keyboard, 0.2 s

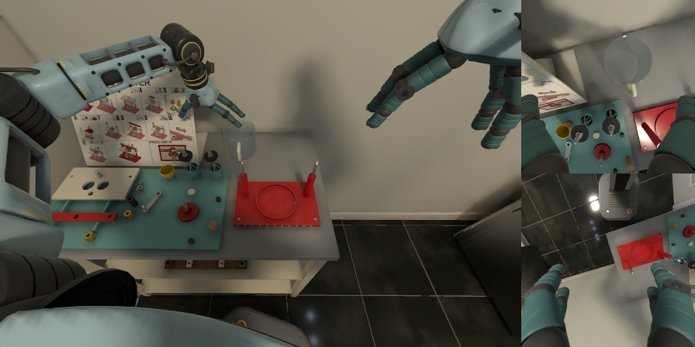R 219 164 221, 0 100 0, -95 0 30, 112, tips 19 -66 131, 19 66 131, -19 66 131, -19 -66 131. L -147 381 524, 7 97 24, 97 0 -25, 112, tips 19 91 116, 19 -91 115, -19 -91 115, -19 91 115. Base. Camera 584, 0 78 63, 100 0 0

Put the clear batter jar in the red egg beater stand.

L> d16 f16 w16 i1 q1 thumb 0 -5 3 index 0 6 3 middle 0 6 3 ring 0 -6 3
